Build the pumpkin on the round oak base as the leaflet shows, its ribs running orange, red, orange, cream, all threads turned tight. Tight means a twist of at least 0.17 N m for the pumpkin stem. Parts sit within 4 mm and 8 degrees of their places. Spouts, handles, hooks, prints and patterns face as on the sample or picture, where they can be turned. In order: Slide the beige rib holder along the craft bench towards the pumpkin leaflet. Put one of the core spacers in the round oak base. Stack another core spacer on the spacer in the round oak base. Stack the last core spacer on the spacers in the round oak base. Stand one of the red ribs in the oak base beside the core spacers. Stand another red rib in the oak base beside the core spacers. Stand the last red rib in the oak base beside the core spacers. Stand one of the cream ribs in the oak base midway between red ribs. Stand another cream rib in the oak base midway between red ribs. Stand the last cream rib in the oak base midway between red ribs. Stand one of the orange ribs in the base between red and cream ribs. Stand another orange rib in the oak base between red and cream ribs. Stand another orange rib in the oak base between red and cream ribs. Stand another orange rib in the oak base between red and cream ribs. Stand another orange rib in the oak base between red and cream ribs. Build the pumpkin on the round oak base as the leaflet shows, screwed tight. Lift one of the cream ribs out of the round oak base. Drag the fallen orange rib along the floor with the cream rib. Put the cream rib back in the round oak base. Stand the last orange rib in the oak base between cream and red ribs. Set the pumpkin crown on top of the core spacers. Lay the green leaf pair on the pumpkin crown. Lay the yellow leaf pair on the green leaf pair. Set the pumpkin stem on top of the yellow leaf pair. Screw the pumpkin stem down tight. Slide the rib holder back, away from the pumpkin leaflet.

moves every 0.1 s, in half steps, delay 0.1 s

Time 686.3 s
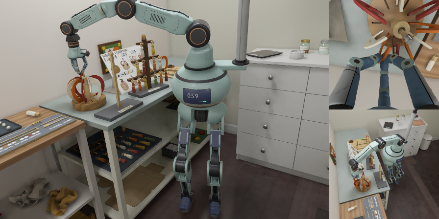C524 R371586597498600507416502446000t500488646i506503646m496503646e455505575

R500490500
R500482500
R500484500
hold
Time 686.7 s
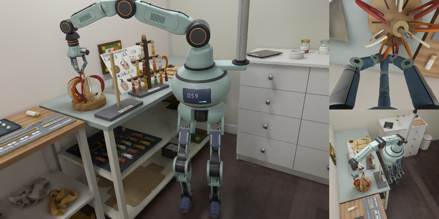C524 R371583597498600507416502446000t500488646i506503646m496503646e455504575

hold
hold
R500502500
R500504500
R500506500
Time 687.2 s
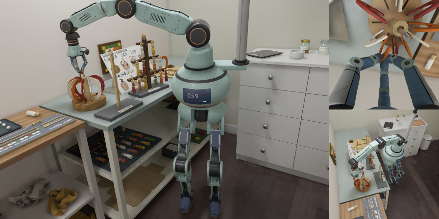C524 R371583597498600507416502446000t500488646i506503646m496503646e455504575

R500508500502500500500
R500508500
R500510500
R500510500
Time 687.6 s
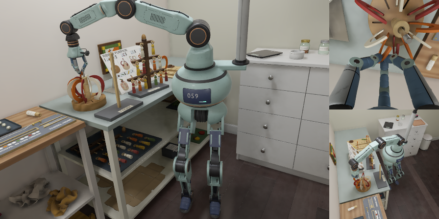C524 R371585597499600508416503446000t500488646i506503646m496503646e455505575

R500512500
R500512500
R500500500
hold
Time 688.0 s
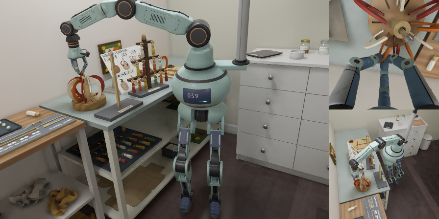C524 R371586597498600508416503446000t500488646i506503646m496503646e455505575

hold
hold
hold
hold
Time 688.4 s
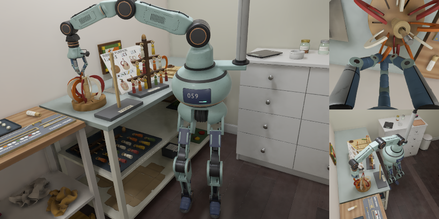C524 R371586597498600508416503446000t500488646i506503646m496503646e455505575

R500490500
R500482500
R500486500
hold
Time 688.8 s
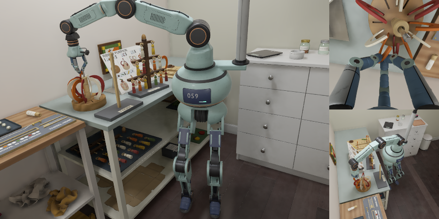C524 R371583597498600508416503446000t500488646i506503646m496503646e455504575

hold
hold
hold
hold
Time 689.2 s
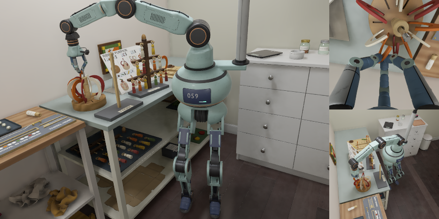C524 R371583597498600508416503446000t500488646i506503646m496503646e455504575

R498504500
R496506503
R498508502
R498508502
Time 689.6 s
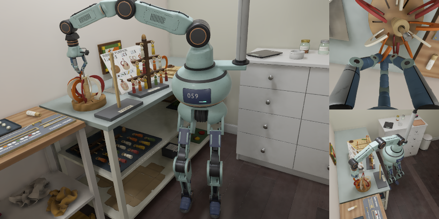C524 R370584597499600508416503446000t500488646i506503646m496503646e455505575

R500510500
R500510500
R500510500
R500512500
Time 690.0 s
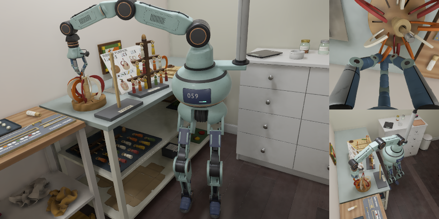C524 R370586597498600508416503446000t500488646i506503646m496503646e454506575

R500500500
hold
hold
hold
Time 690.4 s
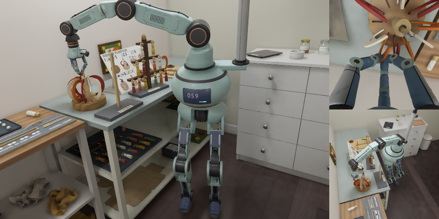C524 R370586597498600508416503446000t500488646i506503646m496503646e454506575

hold
hold
R500492498
R500484498
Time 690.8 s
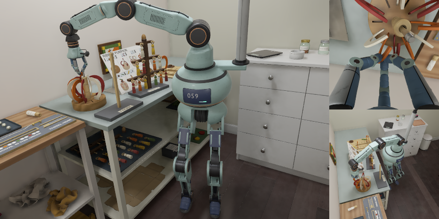C524 R370585597499600508416503446000t500488646i506503646m496503646e454506575

R500486500
hold
R500498500
hold
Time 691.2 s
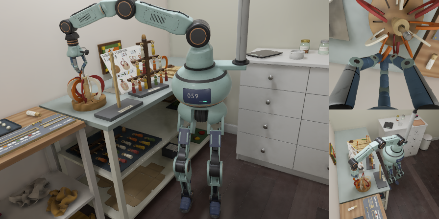C524 R370583597499600508416503446000t500488646i506503646m496503646e455505575

R500500500
R502504498
R501506496
R501506496
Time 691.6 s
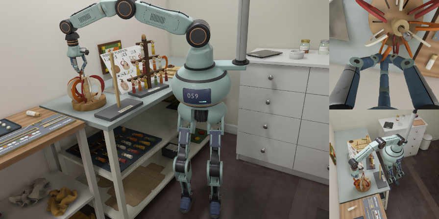C524 R371584597498600508416503446000t500488646i506503646m496503646e455505575

R503506495502500500500
R504508497
R502508498
R500510500
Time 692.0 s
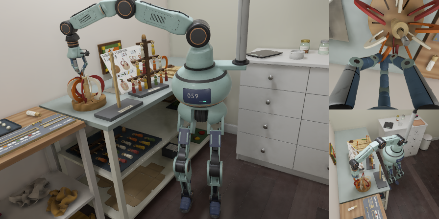C524 R371585596499600509416504446000t500488646i506503646m496503646e455504574

R500512500
R500500500
hold
hold
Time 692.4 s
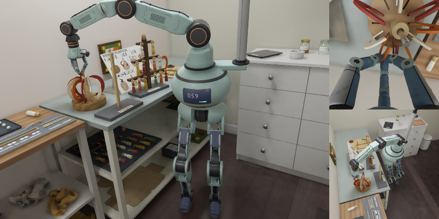C524 R371586596499600509416504446000t500488646i506503646m496503646e455504574

hold
hold
hold
R500492500
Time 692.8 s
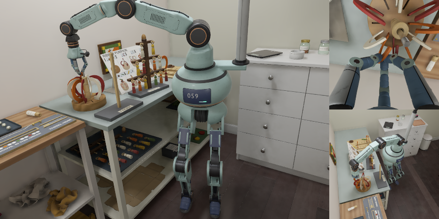C524 R371586596499600509416504446000t500488646i506503646m496503646e455504574

R500484500
R500486500
hold
hold
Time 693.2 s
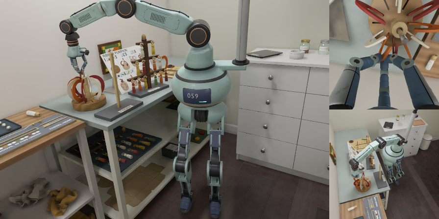C524 R371583596499600509416504446000t500488646i506503646m496503646e455504574

hold
hold
R500504500
R498506502
R498508502502500500500
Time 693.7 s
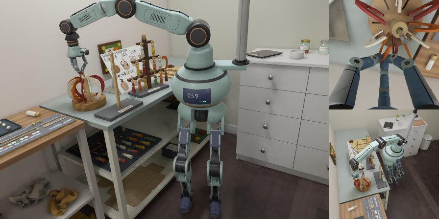C524 R371584596499600509416504446000t500488646i506503646m496503646e455504574

R498508502
R500508500
R500510500
R500512500
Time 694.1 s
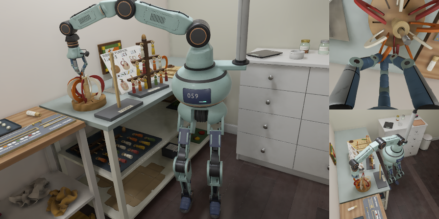C524 R371586596499600510416504446000t500488646i506503646m496503646e455505574

R500500500
hold
hold
hold
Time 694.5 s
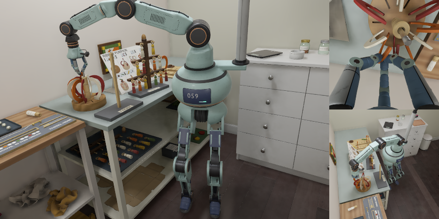C524 R371586596499600510416504446000t500488646i506503646m496503646e455505574

hold
hold
R500492500
R500484500
R500486500
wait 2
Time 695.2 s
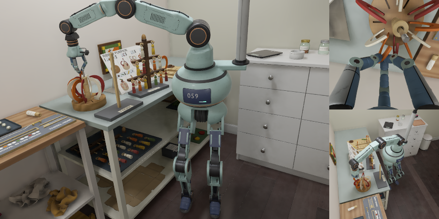C524 R371583596499600510416504446000t500488646i506503646m496503646e455504574

hold
R500502500
R498504502500500502500
R496506503
R494506503
R496508503502500500500
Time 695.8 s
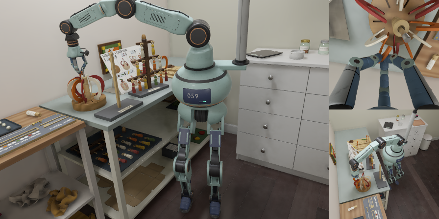C524 R370584597498599510416504446000t500488646i506503646m496503646e455505574

R498510502
R500510500
R500510500
R500512500
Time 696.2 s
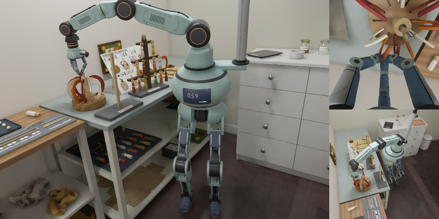C524 R370586597498599511416504446000t500488646i506503646m496503646e454506574

R500512500
R500510500
R500510500
R500510500
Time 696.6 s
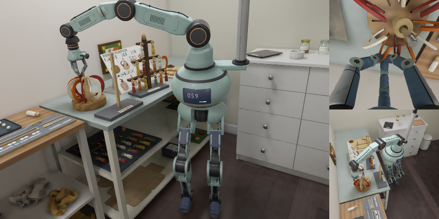C524 R370589597498599511416504446000t500488646i506503646m496503646e454507574

R500512500
R500512500
R500510500
R500500500
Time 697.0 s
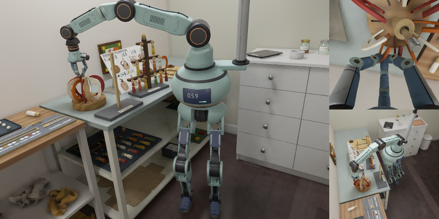C524 R370590597498599511416504446000t500488646i506503646m496503646e454508574

hold
hold
hold
hold
hold
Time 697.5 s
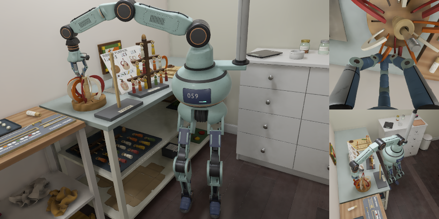C524 R370590597498599511416504446000t500488646i506503646m496503646e454507574

R500500502t500509496i490494494m511493493
Rt500499500i499500500m501500500
Rt500498500i502501500m498501500
Rt500496500i503502500m497502500
Rt500497499i503502499m497502499
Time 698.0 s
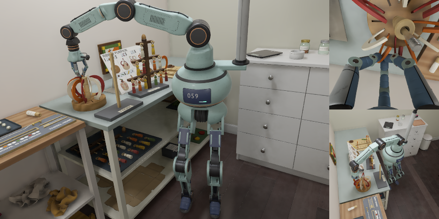C524 R370590597498599511416504446005t500485647i508504646m494504647e454507574

hold
Rt500501500i504502500m495503500
Rt500502500
hold
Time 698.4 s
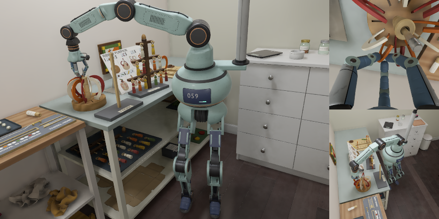C524 R370590597498599511416504446011t500483646i510506645m490507646e454507574

Ri503502501
R500492498m499500500
R500476498
R504460499t500493500i509506501m493504500
